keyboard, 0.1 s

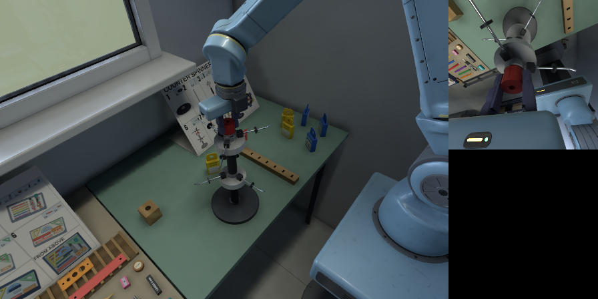R -10 404 519, 0 100 0, 83 0 56, 30. Base. Camera 738, -6 69 72, 100 8 0

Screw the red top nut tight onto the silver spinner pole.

> s2 e9 x30
